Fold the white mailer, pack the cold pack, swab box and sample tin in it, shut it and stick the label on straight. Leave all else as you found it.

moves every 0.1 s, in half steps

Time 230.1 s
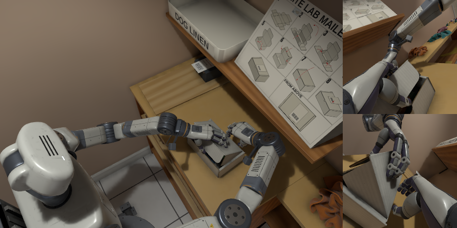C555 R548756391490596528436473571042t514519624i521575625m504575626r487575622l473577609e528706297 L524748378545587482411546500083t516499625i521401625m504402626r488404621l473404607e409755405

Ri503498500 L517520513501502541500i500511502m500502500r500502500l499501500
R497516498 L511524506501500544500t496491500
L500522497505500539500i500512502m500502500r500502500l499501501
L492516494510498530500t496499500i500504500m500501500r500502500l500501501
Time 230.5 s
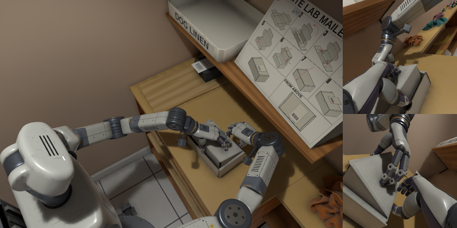C555 R548756391490596528436473571042t514519624i522576625m504575626r487575622l473577609e528706296 L525752378522596483403523501075t516495626i522407627m504405626r488406621l472405607e418748407

L489512491513498525500i500502500m500499500
L489510491514498521500t499496500i499503500m500501500r500502500
Ri501497500 L487510487517500523500t500493500
L485512483519500525500t501493500i499504500l500501500
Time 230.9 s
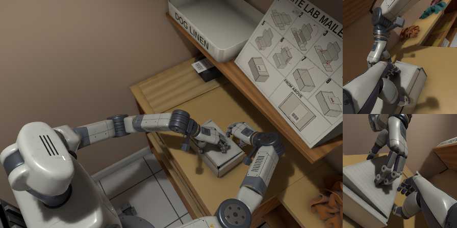C555 R548756391490596527435473571041t514519624i522575625m504575626r487575622l473577609e528706297 L522753377509599493400509501073t515493625i521407626m504403625r488409621l472406608e423744407

L487514485516500525500t500494500i500505500m500504500
L492510491511500521500t500493499i500505500m500505500
Ri500497500 L498508496506500515500t500493499i500505500m500506500
Lt500509499i500498499l500502501
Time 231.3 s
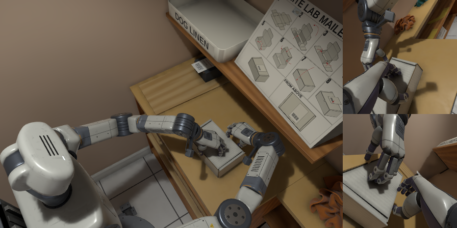C555 R548756391490596527435473571041t514519624i522575625m504575626r487575622l473577609e528706297 L520755375497600501400497501061t515485625i521413626m504405625r488409621l472407608e428740406

L500508500499500504500m500505500
Lm501505501
Lm501506501l500499500
Ri500497500 Lm501507501
R502502501500500500500 L502502501500500500500
